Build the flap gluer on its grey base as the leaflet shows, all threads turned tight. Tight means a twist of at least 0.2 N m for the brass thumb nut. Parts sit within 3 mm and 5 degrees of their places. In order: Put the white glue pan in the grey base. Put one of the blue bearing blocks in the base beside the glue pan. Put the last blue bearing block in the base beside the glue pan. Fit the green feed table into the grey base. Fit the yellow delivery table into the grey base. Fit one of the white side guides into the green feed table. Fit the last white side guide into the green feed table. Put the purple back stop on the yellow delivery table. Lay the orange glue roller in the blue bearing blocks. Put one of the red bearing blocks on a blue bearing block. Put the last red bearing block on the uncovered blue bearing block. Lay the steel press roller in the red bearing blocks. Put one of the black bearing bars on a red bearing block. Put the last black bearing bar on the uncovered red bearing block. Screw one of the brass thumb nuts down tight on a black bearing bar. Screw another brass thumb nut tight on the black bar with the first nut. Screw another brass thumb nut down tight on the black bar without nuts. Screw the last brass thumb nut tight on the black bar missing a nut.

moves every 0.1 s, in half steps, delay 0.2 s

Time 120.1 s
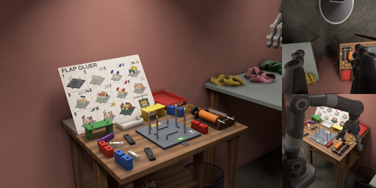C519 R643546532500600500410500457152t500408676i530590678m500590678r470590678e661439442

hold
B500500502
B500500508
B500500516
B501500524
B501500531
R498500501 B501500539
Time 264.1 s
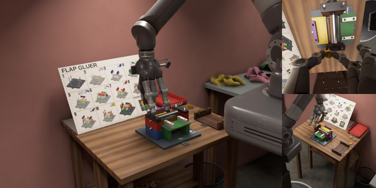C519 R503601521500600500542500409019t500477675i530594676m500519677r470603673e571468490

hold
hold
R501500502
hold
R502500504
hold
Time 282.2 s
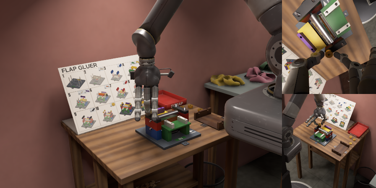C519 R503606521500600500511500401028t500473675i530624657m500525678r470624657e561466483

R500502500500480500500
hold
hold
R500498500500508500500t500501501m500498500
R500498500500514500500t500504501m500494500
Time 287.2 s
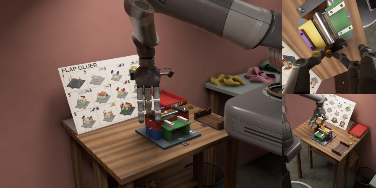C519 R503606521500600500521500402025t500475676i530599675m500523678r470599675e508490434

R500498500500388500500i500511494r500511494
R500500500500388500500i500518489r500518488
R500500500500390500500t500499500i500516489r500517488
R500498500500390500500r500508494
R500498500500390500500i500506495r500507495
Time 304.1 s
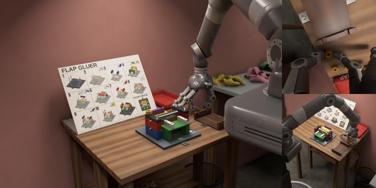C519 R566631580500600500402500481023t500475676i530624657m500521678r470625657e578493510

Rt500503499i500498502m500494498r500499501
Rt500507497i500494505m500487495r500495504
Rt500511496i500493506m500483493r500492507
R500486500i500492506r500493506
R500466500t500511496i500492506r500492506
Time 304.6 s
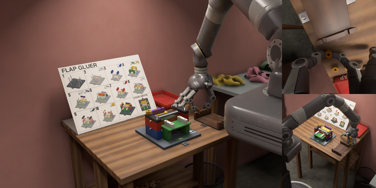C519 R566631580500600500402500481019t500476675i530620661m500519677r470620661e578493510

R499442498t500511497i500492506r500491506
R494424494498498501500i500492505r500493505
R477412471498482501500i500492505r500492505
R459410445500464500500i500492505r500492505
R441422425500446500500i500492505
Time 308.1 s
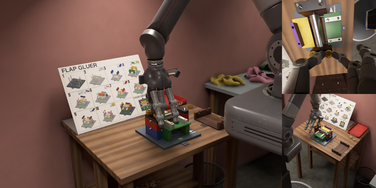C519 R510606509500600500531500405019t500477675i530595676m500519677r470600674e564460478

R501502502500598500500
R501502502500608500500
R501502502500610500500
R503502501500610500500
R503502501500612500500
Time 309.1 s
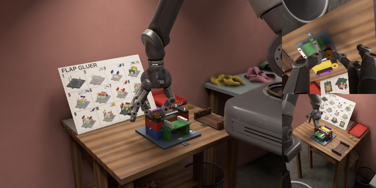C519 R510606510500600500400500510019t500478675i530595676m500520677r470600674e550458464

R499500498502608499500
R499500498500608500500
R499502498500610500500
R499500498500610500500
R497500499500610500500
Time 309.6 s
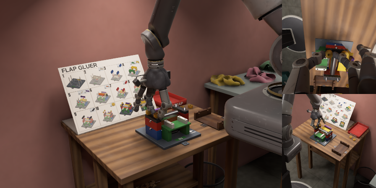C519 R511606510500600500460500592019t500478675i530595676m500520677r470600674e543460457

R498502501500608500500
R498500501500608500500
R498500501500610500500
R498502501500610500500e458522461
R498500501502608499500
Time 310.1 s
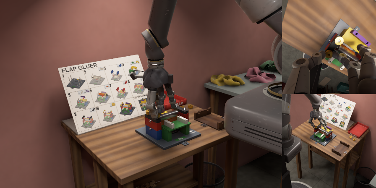C519 R511606510500600500562500579019t500478675i530595676m500520677r470600674e534463448

R498500501502608499500
R499500503500610500500
R499500503500610500500
R499500503500608500500
R501500502500608500500
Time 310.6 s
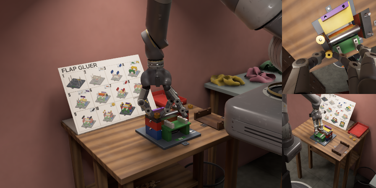C519 R510606510500600500599500484019t500478675i530595676m500520677r470600674e523470437

R501500502500610500500
R501500502500610500500
R501500502500610500500
R501500502499608498500
R501500502499594498500
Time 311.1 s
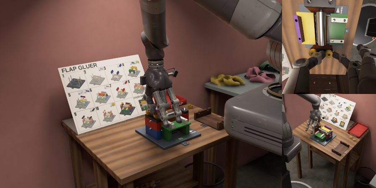C519 R510606510499600500534500406019t500478675i530595676m500520677r470600674e512482427

R501500502500576500500
R501500502500542500500
R500500500500512500500
hold
hold
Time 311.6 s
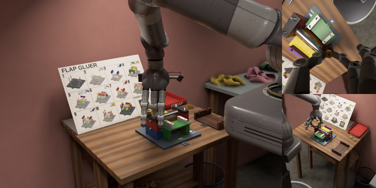C519 R510606510500600500478500402019t500478675i530595676m500520677r470600674e507491422

R501500502500496500500t500505498m500492498
R501500502500492500500t500501500m500499500
R500500500500478500500t500498500m500501500
R500500500500460500500t500497500m500502500
R502500499500428500500t500497500
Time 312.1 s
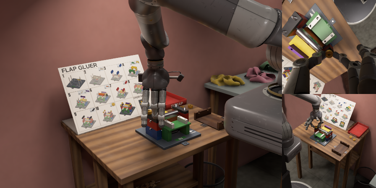C519 R510606510500600500487500401021t500477676i530595676m500522678r470600674e508490423

R502500499502402499500m500502500
R501498502500390500500
R500498500500388500500m500500499
R500500500500390500500t500499500i500514493m500501500r500511493
R499500498500390500500i500517491r500517488
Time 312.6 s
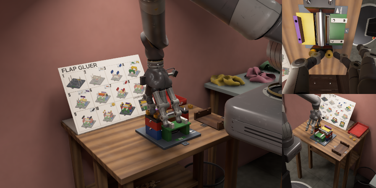C519 R510606510500600500570500428026t500474676i530595676m500524678r470600674e516477431

R500500500500390500500t500499500i500516490r500517488
R501498502500390500500i500516489r500513490
R500498500500390500500i500513490r500508494
R499500498500390500500i500509493m500501500r500505496
R500500500498390501500i500503497r500503498
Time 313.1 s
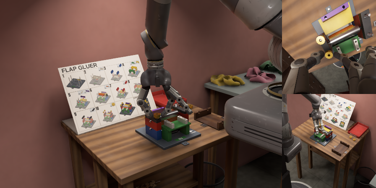C519 R510606510500600500596500527028t500473676i530621660m500524678r470622660e527467441

R500498500498390501500i500504496
R502498499500390500500
R502500499500390500500i500505496r500501499
R500500500500390500500i500503497
R501500502500390500500i500503497
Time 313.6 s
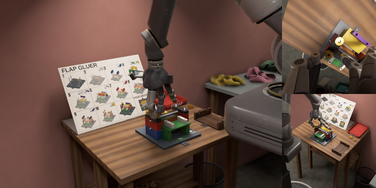C519 R510606510500600500521500598029t500473676i530622659m500525678r470623659e537461452

R500500500500390500500i500501499
R502500499499390498500
R500500500499390498500
R500500500498390501500
R500500500498390501500
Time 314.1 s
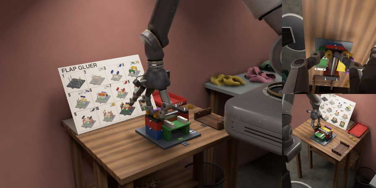C519 R510606510501600501424500565029t500473676i530625657m500525678r470623659e546459460

R503500501500390500500e524498523
R500500500500392500500
R500500500500390500500
R501500502500390500500
R500500500500390500500
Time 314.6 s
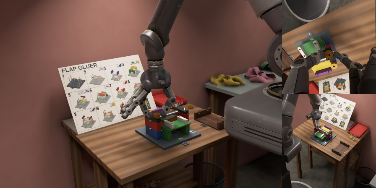C519 R510606510500600500407500464029t500473676i530625657m500525678r470623659e554458468

R500500500500390500500
R500500500499390498500
R502500499499390498500
R500500500498392501500e523506522
R500500500498406501500
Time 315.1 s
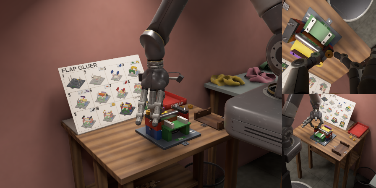C519 R510606510501600500488500401029t500473676i530625657m500525678r470623659e562460475

R500500500500426500500
R500500500500458500500
R500500500
hold
hold
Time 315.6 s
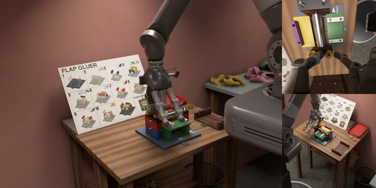C519 R510606510500600500544500410029t500473676i530625657m500525678r470623659e565461479

R500500500500506500500t500505500m500495500
R500500500500512500500
R500500500500520500500m500495500
R500500500500532500500t500501500m500499500
R500500500500552500500t500505498i500497503m500490496r500500499
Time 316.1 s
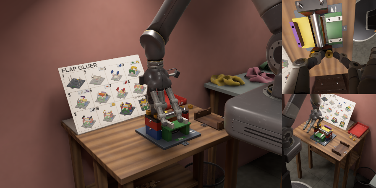C519 R510606510500600500535500406023t500476676i530625657m500522678r470623659e564460478

R500500500500570500500t500511496i500493506m500481493r500496503
R500500500500592500500t500515494i500493506m500476490r500493506
R500500500500608500500i500492506m500478491r500493505
R500498500502612499500t500515494i500492506m500478491r500495504
R503498501502614499500t500515495i500492506r500495503
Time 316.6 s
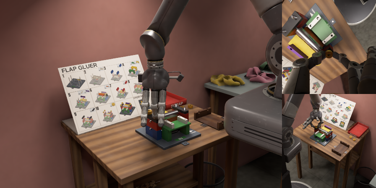C519 R510606510500600499461499408019t500478675i530617663m500520677r470614666e560459473

R500498500500614500500i500492505r500494504
R500498500500614500500i500492505r500495503
R500498500500612500500i500492505r500494503
R500498500500612500500i500492505e467500468
R500500500500614500500i500494503r500495503
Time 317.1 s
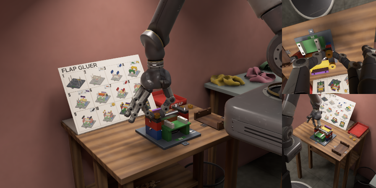C519 R510606510500600500400500493019t500478675i530605671m500519677r470605672e552459466

R499500498500614500500i500497501r500494503
R499498498500614500500
R500498500500612500500i500497501
R500500500500612500500i500496502r500497501
R500500500500614500500
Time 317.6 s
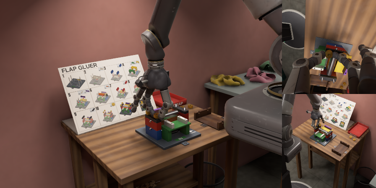C519 R511606510500600500449500586019t500478676i530599675m500519677r470598675e543459458

R500498500499614498500
R497498499499614498500
R498500501502612499500
R500500500502612499500
R500498500500614500500
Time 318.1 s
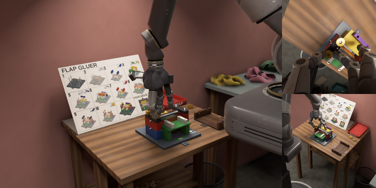C519 R510606510500600500554500584018t500478676i530595676m500519677r470595676e534463449

R500500500500614500500e459526459
R500500500500614500500
R500498500500612500500
R501500502500614500500
R500500500502614499500
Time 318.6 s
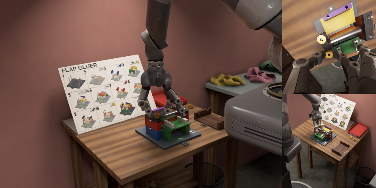C519 R510606510500600500599500489018t500478675i530595676m500520678r470595676e523470438

R500498500501612497500
R500500500500612500500
R501500502500614500500
R500498500500610500500
R500500500500596500500
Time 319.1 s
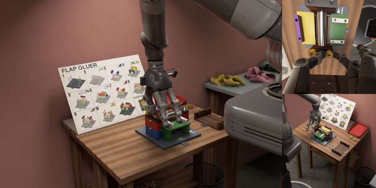C519 R510606510500600500535500406018t500478675i530595676m500520678r470595676e512483427

R500498500500576500500
R500498500500544500500
hold
hold
R500498500500496500500t500511496i500499500m500483494r500499500
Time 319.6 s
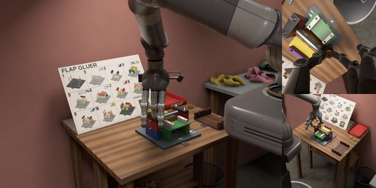C519 R510606510500600500478500403018t500478675i530595676m500520678r470595676e507491422

R500498500500492500500t500504499i500499500m500494498r500499500
R500498500500478500500t500499500i500501500m500501500r500501500
R500498500500458500500t500498500i500501500m500502500r500501500
R500498500500428500500t500497500m500503500
R500500500500402500500
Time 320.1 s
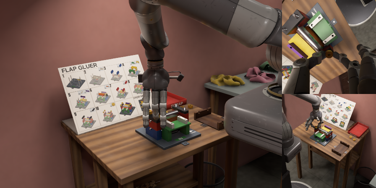C519 R510606510500600500496500400023t500476676i530596676m500522678r470596676e509488424

R502498499500392500500t500498499
R503498501500390500500i500508496r500508496
R501500502500388500500t500499500i500517491m500501500r500517491
R500500500500388500500i500521487r500519488
R500498500500390500500t500499501i500517488r500516489
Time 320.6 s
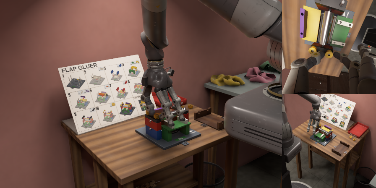C519 R511606510500600500583500445027t500474675i530604672m500524678r470604672e518475433

R500498500500390500500t500499500r500513490
R500500500500390500500i500509493r500509493
R500500500498390501500i500505496
R499498498498390501500i500504496r500502498
R500498500500390500500i500502498
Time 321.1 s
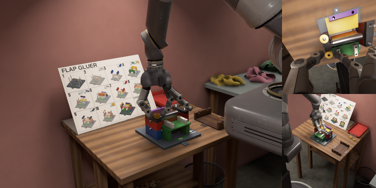C519 R510606510500600500588500547029t500473676i530622659m500525678r470623658e529466444

R502500499500390500500r500501499
R502500499500390500500
R500500500500390500500
R500500500498390501500
R500500500498390501500
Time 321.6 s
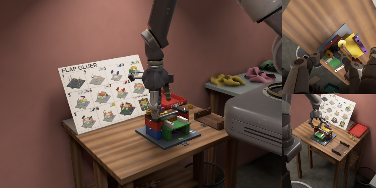C519 R510606510500600501500499600029t500472676i530624657m500525678r470625657e539461453

R502500499500392500500
R500498500500390500500e524494523
R500498500500390500500
R500500500500390500500
R503502501500390500500
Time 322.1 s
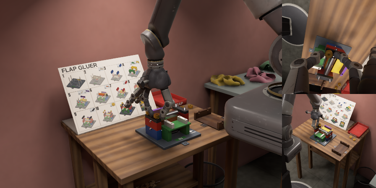C519 R510606510500600500412500547029t500472676i530624657m500525678r470625657e547459461

R501500502500390500500
R500500500500390500500
R500500500500390500500
R500500500499390498500
R500500500499390498500
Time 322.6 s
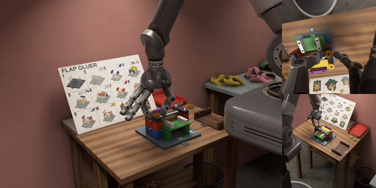C519 R510606510500600500417500445029t500472676i530624657m500525678r470625657e556458469

R500500500500390500500
R500500500498390501500e523504522
R500500500498392501500
R500500500500406500500
R500500500500426500500
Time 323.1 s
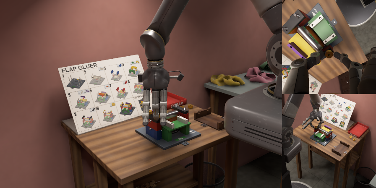C519 R510606510500600500509500400029t500472676i530624657m500525678r470625657e563460476

R500500500500458500500
R500502500500486500500
hold
hold
R500498500500508500500t500504500m500496500
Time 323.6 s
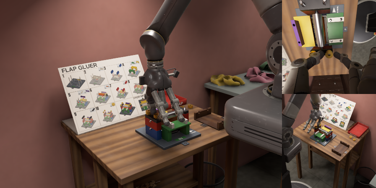C519 R510606510500600500544500410029t500472676i530624657m500525678r470625657e565461479

R500498500500514500500m500495500
R500500500500520500500t500504500m500495500
R500500500500530500500t500504500m500495500
R500500500500552500500t500501500m500498499
R500500500500572500500t500505498i500497502m500489496r500497503
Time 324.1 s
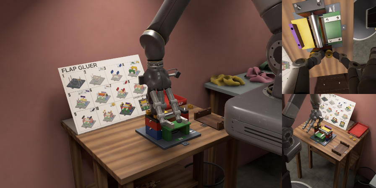C519 R510606510500600500529500404022t500476676i530624657m500522679r470625657e564460478

R500500500500592500500t500511496i500493506m500481492r500493506
R500500500500606500500t500515494i500492506m500476490r500493506
R501500502502612499500i500492506r500492506
R501500502502614499500i500492506r500492506
R500498500500614500500i500492505r500492506
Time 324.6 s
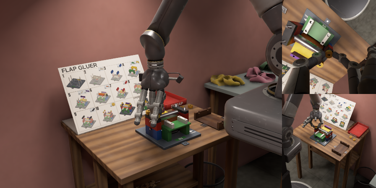C519 R510606510500600500442500419019t500478675i530616664m500520678r470617663e558459472

R501498502500614500500i500492505r500492505
R501500502500612500500i500492505r500492505e467500468
R501500502500612500500i500492505r500493504
R501500502502614499500i500492505r500493504
R501500502502614499500i500492504r500494503
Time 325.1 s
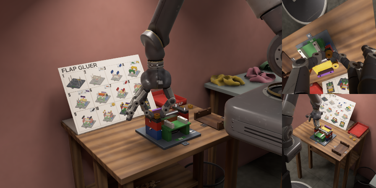C519 R510606510500600500401500515019t500477675i530604672m500519678r470605671e550459464

R500500500500614500500
R500500500500614500500i500496502r500496502
R500498500500612500500r500496502
R500498500500612500500
R500500500500612500500
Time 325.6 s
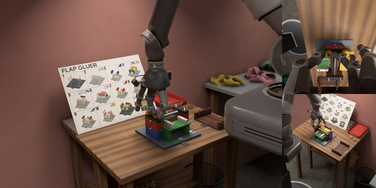C519 R510606510500600500469500595019t500477675i530596676m500519678r470598675e542460456

R500500500500614500500
R500500500500614500500
R500500500500614500500
R500500500500614500500e457524459
R500500500500612500500
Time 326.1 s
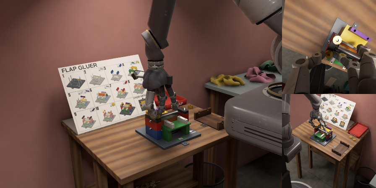C519 R511606510500600500571500570019t500477675i530595676m500519678r470596676e532464447

R498500501500612500500
R500500500500614500500
R498498501500614500500
R498500501500614500500
R498500501500612500500
